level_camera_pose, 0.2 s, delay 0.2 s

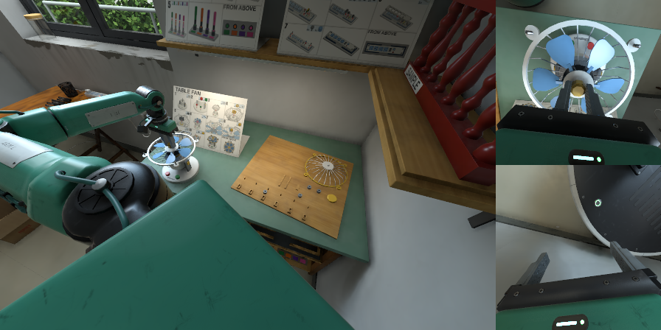R 120 1038 -390, -1 100 1, -8 -1 100, 110. L -336 514 574, 0 100 0, -91 0 41, 25. Base. Head 46 49. Camera 1473, 0 75 66, 100 0 0
R530759153499600501492499600110 L416629393500600500409500541025 B500500500 E500500

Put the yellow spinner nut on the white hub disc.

L416628394500600500409500541040 E499500
